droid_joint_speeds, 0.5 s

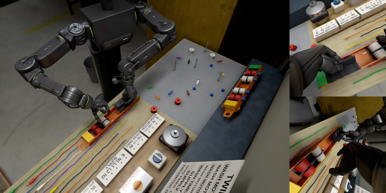R joints 76 74 -75 100 114 -65 -95, 510 -307 970, 49 0 -87, -25 96 -14, 30, tips 13 10 105, 12 68 105, 5 36 62, -9 34 56, -18 33 50. L joints 98 -2 -105 88 79 -67 121, 463 -165 928, -26 -41 -87, -87 -29 40, 0, tips 13 -32 104, 20 -44 105, 5 -45 105, -9 -36 47, -18 -35 43. Torso joints 691. Base. Camera 1012 -421 1748, -50 35 -79, 57 82 1

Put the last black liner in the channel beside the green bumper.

[0.00, 0.00, 0.00, 0.00, 0.00, 0.00, 0.00, 0.63, 0.000, 0.000, 0.000, 0.000, 0.000, 0.000, 0.000, 0.000, 0.000, 0.000, 0.000, 0.000, 0.000, 0.000, 0.000, -0.12, -0.07, 0.01, 0.06, -0.40, -0.20, 0.16, 1.00, 0.000, 0.000, 0.000, 0.000, 0.000, 0.000, 0.000, 0.000, 0.000, 0.000, 0.000, 0.000, 0.000, 0.000, 0.000, 0.001, 0.000, 0.000, 0.000]
